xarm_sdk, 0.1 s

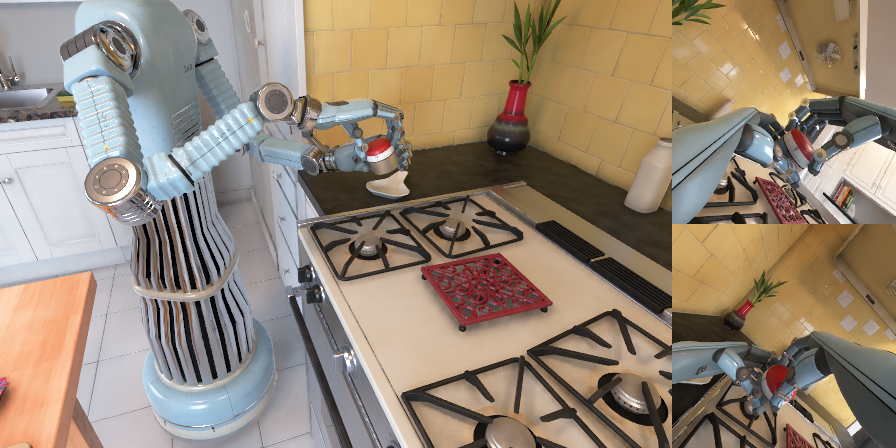R 587 -142 1115, 36 11 -92, 80 47 37, 55, tips 14 54 128, 26 124 127, 7 126 127, -11 118 123, -28 121 106. L 601 -134 1080, 18 -98 -2, -91 -16 -38, 59, tips 17 -52 129, 25 -127 128, 6 -128 128, -11 -121 122, -28 -124 106. Camera 619 -966 1428, -12 84 -53, 99 14 0
right.set_servo_cartesian([587.2, -142.3, 1115.5, 158.1, 4.9, 118.6])
right.set_gripper_position(434)
right.move_thumb(14.4, 53.5, 128.4)
right.move_index(25.6, 124.3, 127.2)
right.move_middle(6.8, 126.0, 127.4)
right.move_ring(-11.0, 118.4, 122.6)
right.move_little(-27.8, 120.8, 106.1)
left.set_servo_cartesian([600.9, -134.0, 1079.9, -93.5, -67.7, -166.5])
left.set_gripper_position(467)
left.move_thumb(16.8, -51.8, 129.0)
left.move_index(24.8, -127.0, 127.7)
left.move_middle(6.1, -128.2, 128.0)
left.move_ring(-11.1, -121.3, 122.4)
left.move_little(-28.0, -123.8, 105.8)

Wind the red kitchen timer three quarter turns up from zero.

right.set_servo_cartesian([589.2, -143.9, 1115.5, 158.0, -3.5, 97.5])
right.set_gripper_position(317)
right.move_thumb(18.4, 74.5, 126.4)
right.move_index(23.7, 106.4, 126.2)
right.move_middle(6.6, 114.5, 126.2)
right.move_ring(-11.0, 118.1, 122.6)
right.move_little(-27.7, 120.7, 106.2)
left.set_servo_cartesian([601.2, -134.5, 1080.7, -93.6, -67.6, -166.2])
left.set_gripper_position(347)
left.move_thumb(16.8, -68.8, 128.0)
left.move_index(23.8, -107.0, 126.7)
left.move_middle(6.7, -116.2, 126.3)
left.move_ring(-11.1, -121.1, 122.4)
left.move_little(-28.0, -123.6, 105.9)
